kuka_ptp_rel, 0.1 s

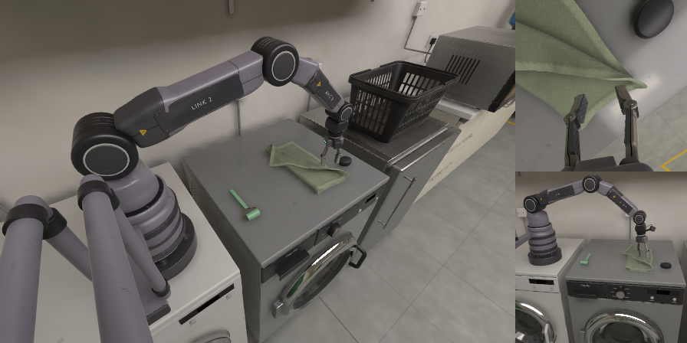R joints 6 70 61 1 43 -68, 599 -62 79, 11 0 -99, 87 -48 10, 37. Camera 28 -431 575, 43 62 -66, 82 -57 0

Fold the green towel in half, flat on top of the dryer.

PTP_REL {A1 -1.13, A2 -1.45, A3 3.67, A4 0.19, A5 -2.18, A6 -2.57}
